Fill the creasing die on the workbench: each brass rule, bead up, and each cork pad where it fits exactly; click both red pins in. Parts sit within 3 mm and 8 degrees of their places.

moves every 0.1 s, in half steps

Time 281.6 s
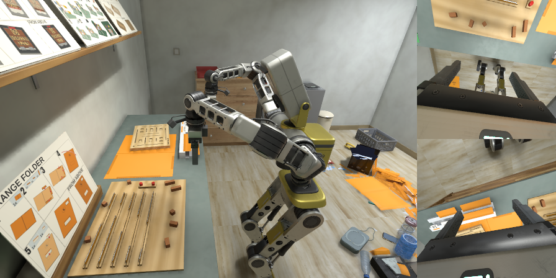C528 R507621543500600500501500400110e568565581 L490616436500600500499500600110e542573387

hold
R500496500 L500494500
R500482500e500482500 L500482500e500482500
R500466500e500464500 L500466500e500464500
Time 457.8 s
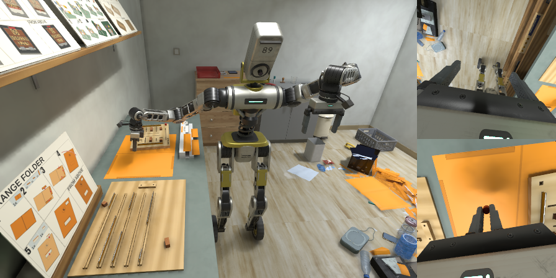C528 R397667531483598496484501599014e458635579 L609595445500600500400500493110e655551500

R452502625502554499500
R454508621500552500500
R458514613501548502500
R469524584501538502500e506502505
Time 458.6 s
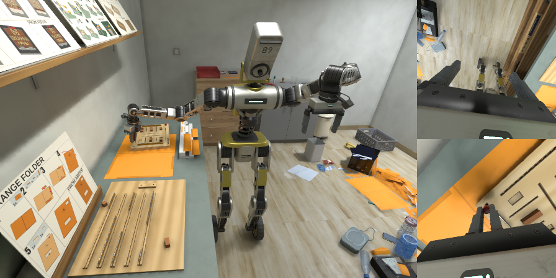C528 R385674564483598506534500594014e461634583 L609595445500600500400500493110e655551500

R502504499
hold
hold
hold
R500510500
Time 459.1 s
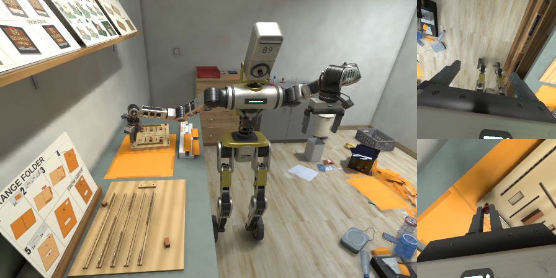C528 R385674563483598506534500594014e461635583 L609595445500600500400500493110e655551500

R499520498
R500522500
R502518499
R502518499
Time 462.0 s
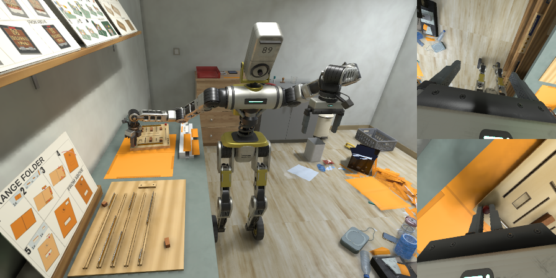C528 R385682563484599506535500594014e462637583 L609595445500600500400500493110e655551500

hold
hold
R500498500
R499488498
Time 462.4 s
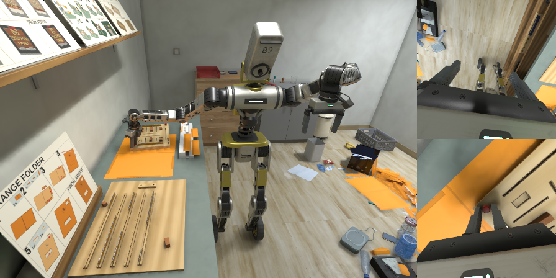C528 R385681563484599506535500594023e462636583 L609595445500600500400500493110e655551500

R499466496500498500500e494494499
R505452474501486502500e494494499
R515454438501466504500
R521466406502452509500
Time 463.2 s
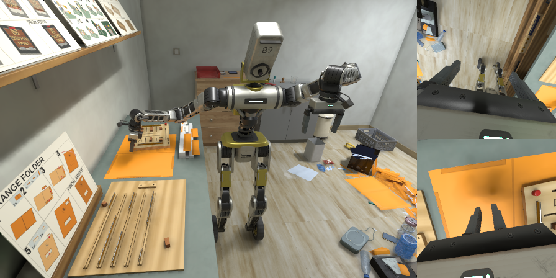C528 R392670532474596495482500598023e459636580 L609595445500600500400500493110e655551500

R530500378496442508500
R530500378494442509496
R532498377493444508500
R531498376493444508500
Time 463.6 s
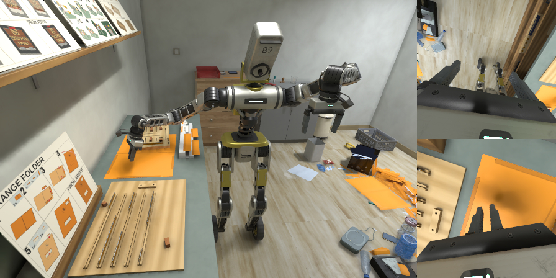C528 R400670502473594479439500579015e455636573 L609595445500600500400500493110e655551500

R531498376492442506500
R532500377489442506500
R535500378489444506500
R535498378489444506500
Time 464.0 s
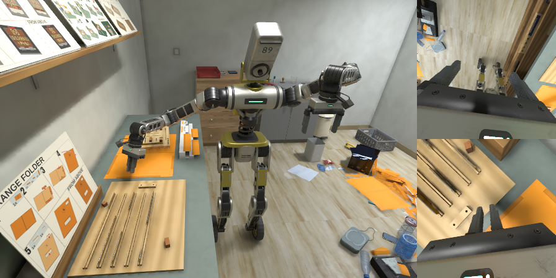C528 R407670476481591464411500546015e448633562 L609595445500600500400500493110e655551500

R535498378490442503500
R537502381490444503500
R535506385488446501500e480480422
R528514405490454500500e489488430
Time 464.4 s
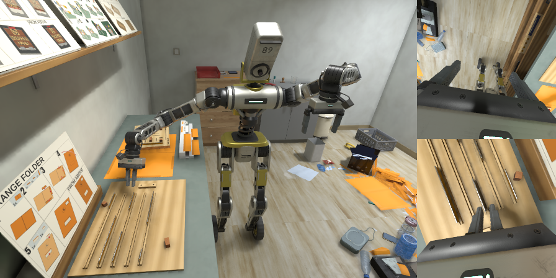C528 R414671451497588453400500507015e442628547 L609595445500600500400500493110e655551500

R517522437493466500500e498498448
R510524467494480499500e502506470
R503518488
R500510497499498498500
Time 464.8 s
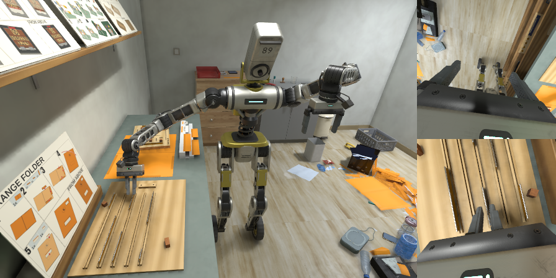C528 R416675445503587450400500495015e442628539 L609595445500600500400500493110e655552500

R500504500
hold
hold
hold
R501510489498500501500
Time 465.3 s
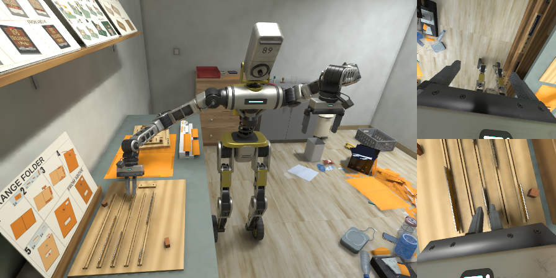C528 R416675444503587450400501494015e442628539 L609595445500600500400500493110e655552500

R504518479500500503500
R502526483
R501526492
R500520500
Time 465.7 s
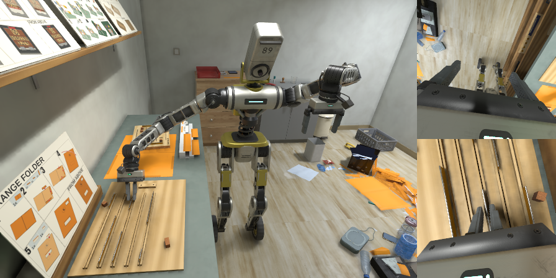C528 R417681441503587450400500494015e443630536 L609595445500600500400500493110e655552500

R500508500
hold
R500502500
R500500500500500500485
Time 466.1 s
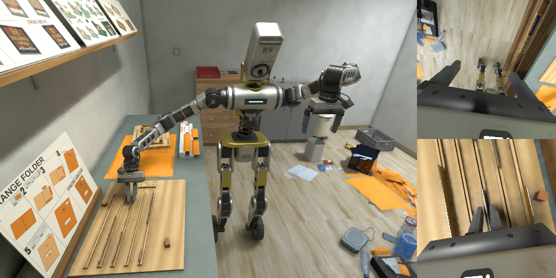C528 R417681442502587450400499494015e443630536 L609595445500600500400500493110e655552500

hold
R500500500
hold
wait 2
R500474503
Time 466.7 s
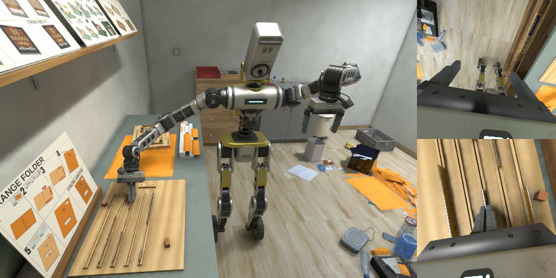C528 R417681442502587450400499494002e443630536 L609595445500600500400500493110e655552500

R499448508
R497436535500510500500e488480544
R495442566500520500500e498496570
R493456593499526498500e513516589
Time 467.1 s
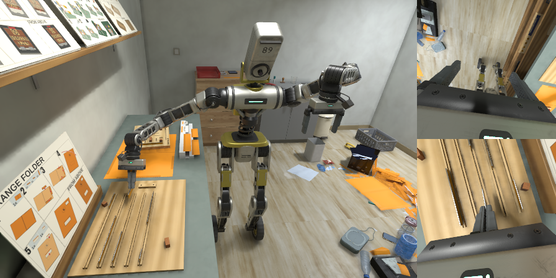C528 R416668451497586449400499504002e441627544 L609595445500600500400500493110e655551500

R489476617499532498500e529532601
R485492635502534499500e547540608
R483498642503536500500
R485502642502536499500
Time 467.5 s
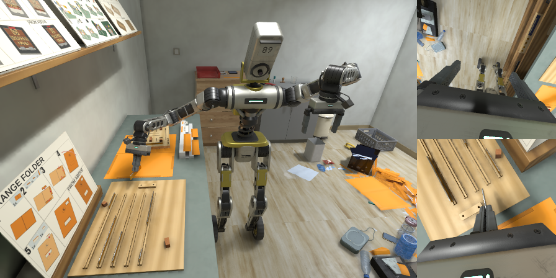C528 R413666479485586452404499528002e450634567 L609595445500600500400500493110e655551500

R485504642500536500500
R487504644500536500500
R488502643502534499500
R488502643502534499500
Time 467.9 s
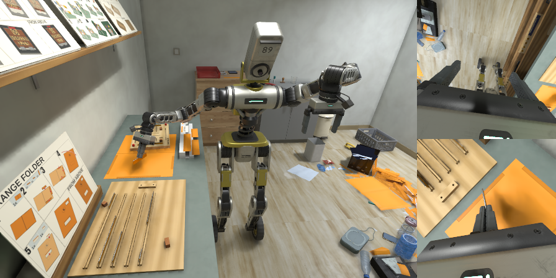C528 R411666510474586457414500552002e466637586 L609595445500600500400500493110e655551500

R485502642500536500500e588522549
R487504644500536500500e587526534
R488504643502534499500e578510533
R488502643502534499500e570502529
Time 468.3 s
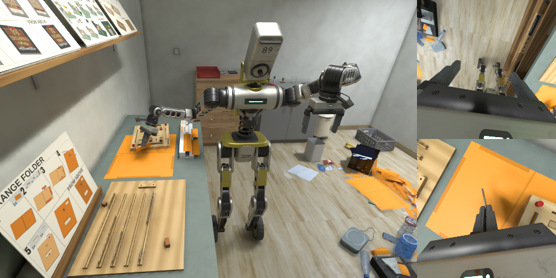C528 R408666540464586465430500572002e484640595 L609595445500600500400500494110e655551500

R488502643500536500500e564512514
R488504643500536500500e556510510
R490502641500534500500e544496514
R490502641500534500500e535486519
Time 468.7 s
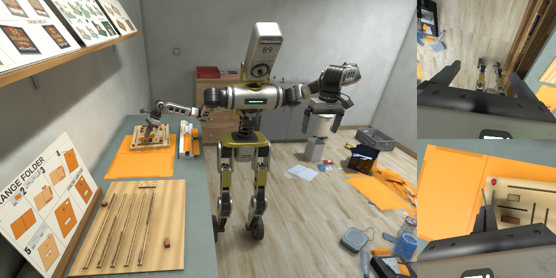C528 R406666571456586475451500587002e496641599 L609595445500600500400500493110e655551500

R489502644500536500500e526482518
R490504641500536500500e518482517
R491508636500534500500e508484514
R492518614502528499500e503492508
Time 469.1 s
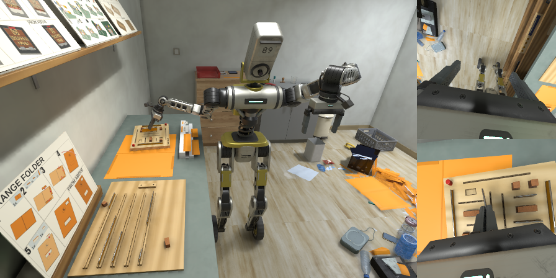C528 R404668600451586486475501597002e500637602 L609595445500600500400500493110e655552500

R494530578502522499500
R496532541503514500500
R498522514
R498510501
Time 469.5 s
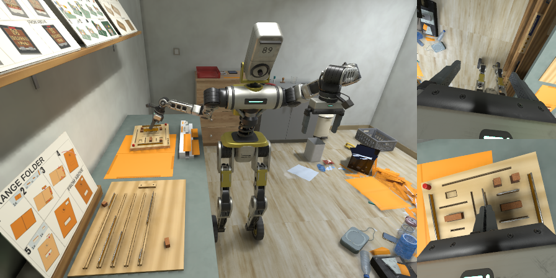C528 R403673608450586491483500598002e500638602 L609595445500600500400500493110e655552500

R500504497
hold
hold
R500500500
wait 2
R503506498501500494500
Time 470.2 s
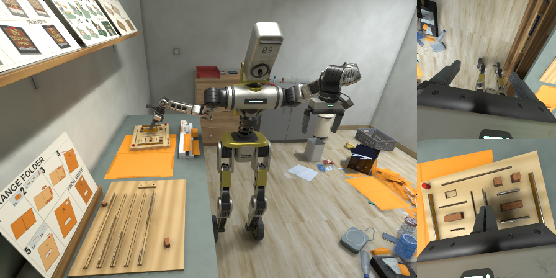C528 R403673608451587491483500598002e500638602 L609595445500600500400500493110e655552500

R506512498501500489500
R504516499500500490500
R502516499500500493500
R499512498
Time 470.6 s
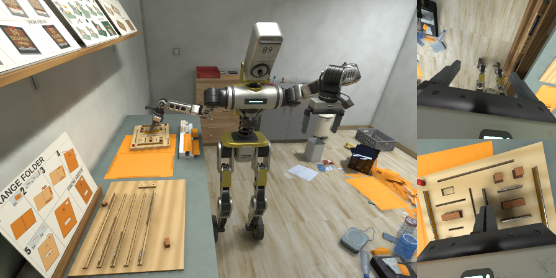C528 R404677608456590491483501598002e498637602 L609595445500600500400500493110e655552500

R500508500
R500504503
R499504506
R499504508
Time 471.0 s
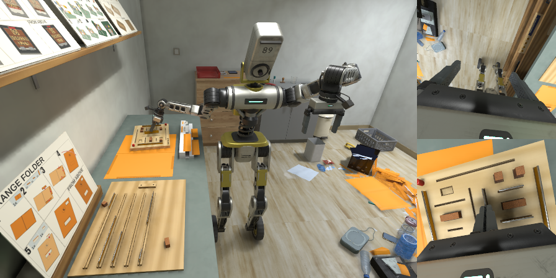C528 R403677608456589491482501598002e498637602 L609595445500600500400500493110e655551500

R498506507
R494502502
R494500499
R493502498501502502500
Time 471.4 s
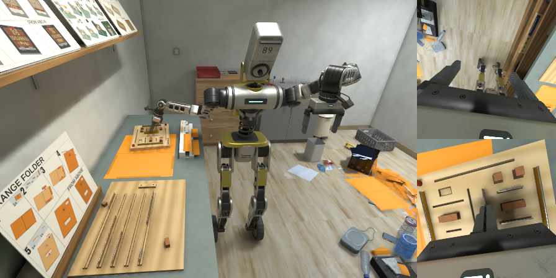C528 R403678608457590491482501598002e497637602 L609595445500600500400500493110e655552500

R495504496501500504500
R498506497499500508500
R500510497497500510500
R502514499498500507500
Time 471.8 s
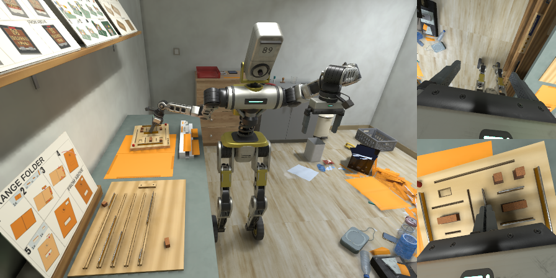C528 R402679608453588491483501598002e499639601 L609595445500600500400500493110e655552500

R502514499499500506500
hold
hold
hold
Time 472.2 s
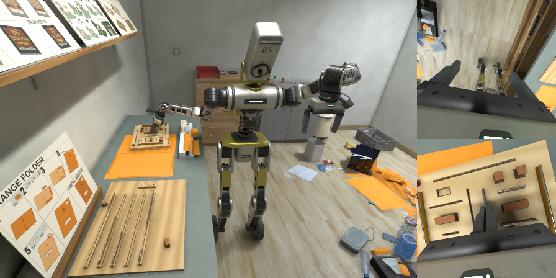C528 R403681608451586491482500598002e500640600 L609595445500600500400500493110e655551500

R502504499499500498512
hold
R500500500
hold
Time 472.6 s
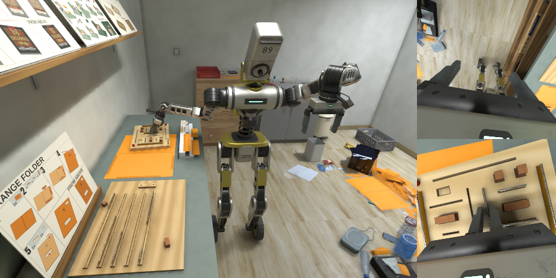C528 R403681608451587491482501598014e500640600 L609595445500600500400500493110e655552500

R500490500
R500470500
R498452501e499488508
R498442501e497486510
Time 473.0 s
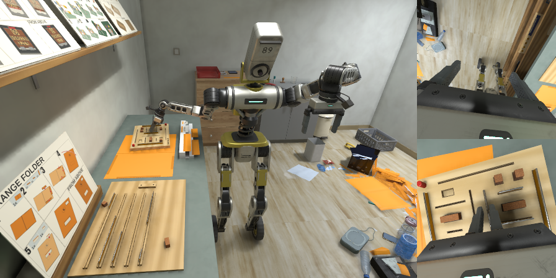C528 R403676608451587491482501598014e500639602 L609595445500600500400500493110e655552500

R500454500
R500478500500500500500
R500496500
hold
hold
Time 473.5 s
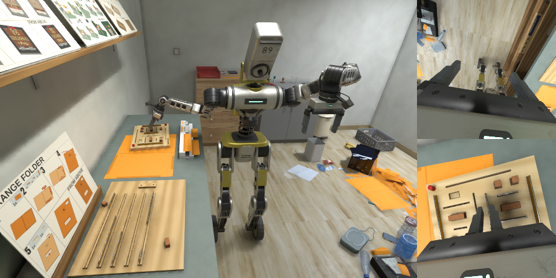C528 R403670608451587491482501598014e500637603 L609595445500600500400500493110e655552500

B504500500
B515500501
B529500502
B543500502
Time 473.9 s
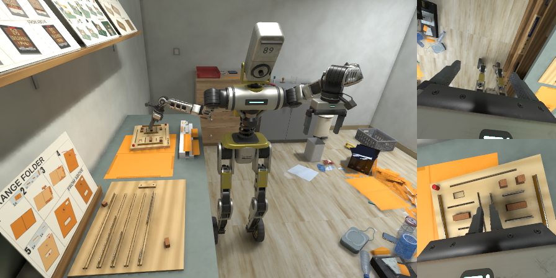C528 R403670602451587490482501598014e500637597 L609595440500600500400500493110e655551494

B553500502
B559500503
B558500503
B553500503
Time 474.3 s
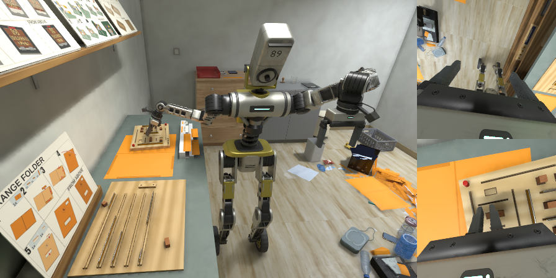C528 R404670576451587490481501598014e501637573 L612595416500600500400500492110e657552471

B543500502
B530500501
B514500500
hold
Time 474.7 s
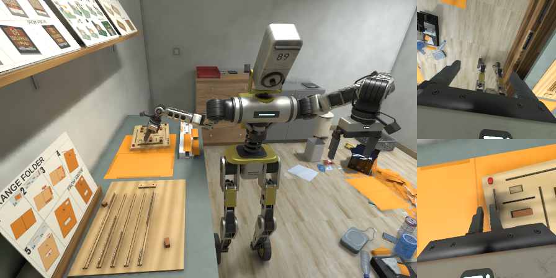C528 R405669561451587490481500598014e502637558 L614595401500600500400500492110e659552457

hold
hold
hold
hold
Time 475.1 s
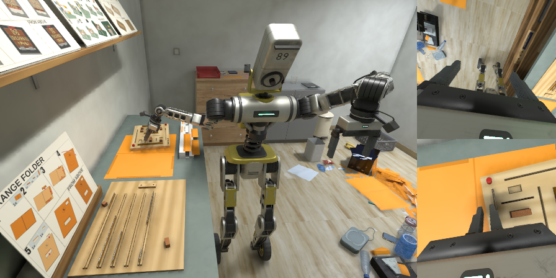C528 R405670563451587490481501598014e502637559 L613595403500600500400500492110e659552458

hold
R508500474500492500500
R515498443500482497500
R524498406502470496500
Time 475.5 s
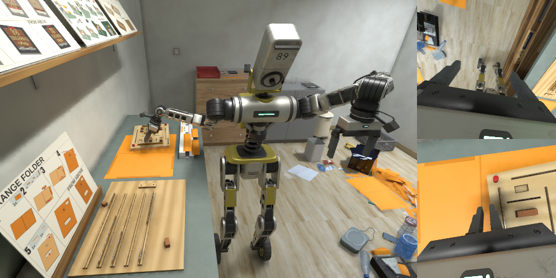C528 R407669557452587487475501597014e503637559 L613595403500600500400500492110e659552458

R530500381502462496500e507514490
R536502366502458496500e502518486
R537502361502456496500e491514489
R537500361502456496500e481512489
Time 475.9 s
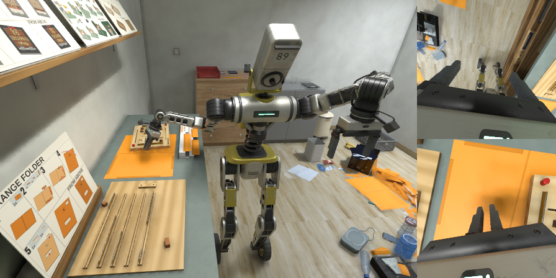C528 R414669530460589476448500585014e504640557 L614595403500600500400500492110e659552458

R537500361502456493500e469512486
R537500361504456495500e458510482
R538502362504454495500e451510479
R538502362502454496500
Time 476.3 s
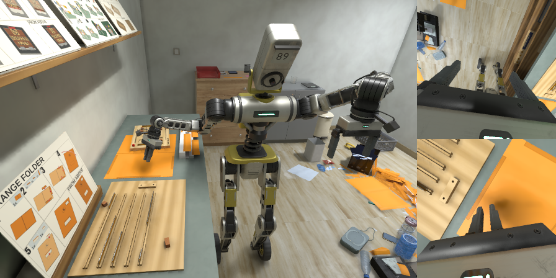C528 R422670500473591468423500564014e496642553 L613595403500600500400500492110e659551458

R538500362503456498500
R539498364503456498500
R539500364505456496500
R538500365503456498500e415504432
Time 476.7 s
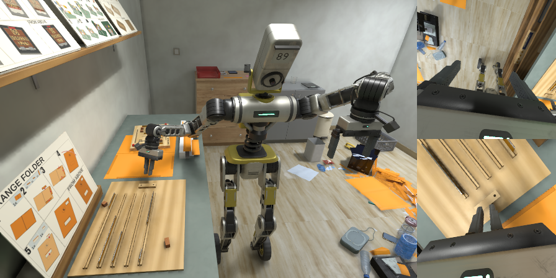C528 R430670471486592464407500536014e479643544 L614595403500600500400500492110e659552458

R536500366504456499500e416502420
R536504369504456499500
R534510380504460499500
R526520409503468500500
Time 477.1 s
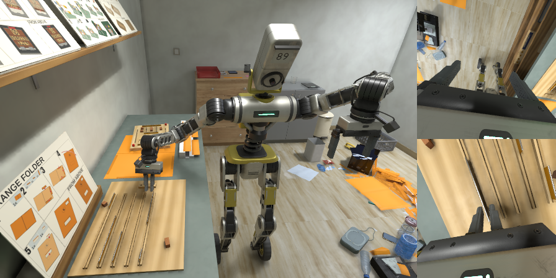C528 R438671443498594465400500505014e462642527 L613595403500600500400500492110e659552458

R516528442500478500500
R508524474500488500500
R502514493
hold
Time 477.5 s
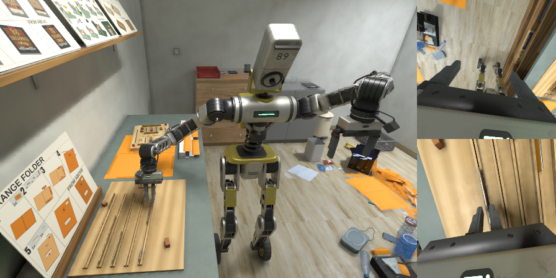C528 R440675435502594466400500494014e458641521 L613595403500600500400500492110e659552458

R500504500
hold
hold
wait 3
R500500503
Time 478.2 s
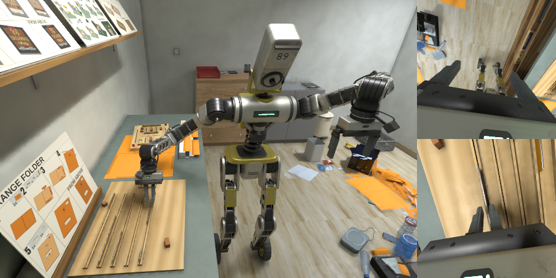C528 R440676435502594466400500494014e459641521 L613595403500600500400500492110e659552458

hold
hold
hold
R502506486
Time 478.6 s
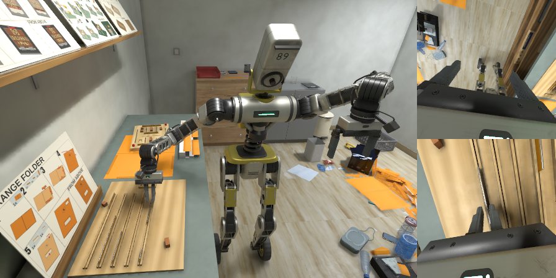C528 R440676436502594466400500494014e459641522 L613595403500600500400500492110e659552458

R501514474
R501522479
R501528492
R500522497
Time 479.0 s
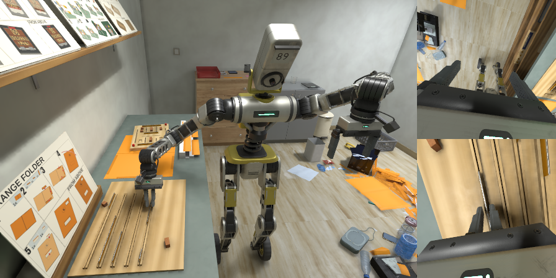C528 R440680432502594466400500494014e458642519 L613595403500600500400500492110e659552458

hold
R500502500
R501500502500500500485
hold
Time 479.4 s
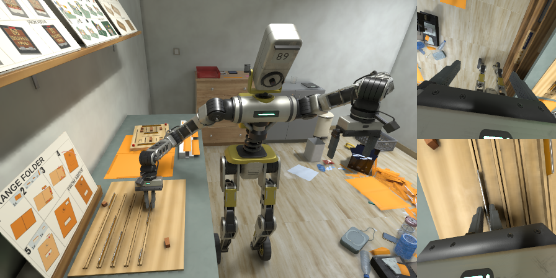C528 R440682432502594466400500494004e459642519 L613595403500600500400500492110e659552458

hold
hold
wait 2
R498474501
R496448508500504500500
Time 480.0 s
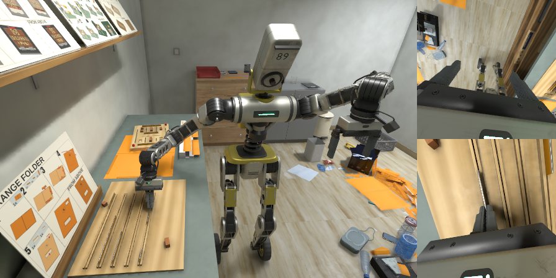C528 R440680432502594466400500494003e458642519 L613595403500600500400500492110e659552458

R491432537500524500500
R484434571500544500500e524508542
R477454601500556500500e548518559
R472480617502560499500
